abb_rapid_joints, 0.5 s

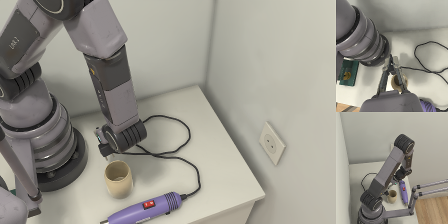R joints 51 37 137 22 49 3, 150 -99 188, -18 67 -72, 97 25 -1, 5. Camera 129 -602 810, 23 61 -76, 94 -35 0
MoveAbsJ [51.3,37.3,137.4,21.6,48.9,3.4], vmax, fine, tool0;
g_MoveTo 4.7;

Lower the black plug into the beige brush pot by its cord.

MoveAbsJ [52.7,41.9,129.5,15.8,58.7,3.1], vmax, fine, tool0;
g_MoveTo 0.0;
